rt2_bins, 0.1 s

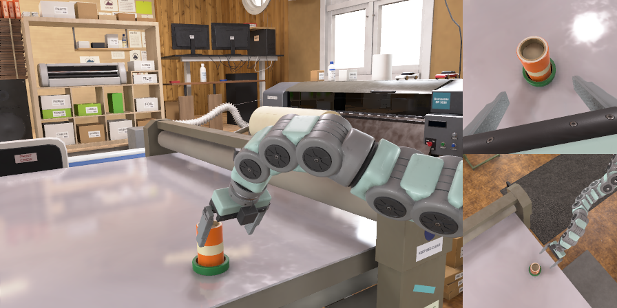R 764 148 120, 61 -4 -80, -6 -100 1, 110. Base. Camera 53 551 458, 84 -50 -19, -52 -85 -3

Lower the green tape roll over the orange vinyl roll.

1 128 128 128 128 128 128 0 128 128 128
